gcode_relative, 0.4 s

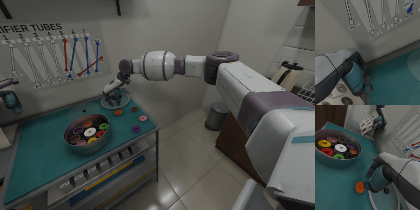R 838 -241 949, 0 1 -100, 56 83 1, 3, tips 21 41 153, 24 75 155, 9 54 93. L 1033 187 999, 0 -1 -100, -100 -7 0, 15, tips 24 -33 133, 26 -83 135, 8 -54 93. Base. Camera 197 -56 1419, 60 -50 -62, -64 -77 0

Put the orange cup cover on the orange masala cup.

T1 G91 G1 X1.8 Y-9.4 Z-24.6 A0.2 B-0.1 C-1.4 S6.0
T1 M100 (thumb) 0.5 -1.3 0.0
T1 M100 (index) 0.2 1.6 0.0
T2 G91 G1 X0.0 Y0.0 Z0.0 A0.0 B0.0 C0.0 S15.2
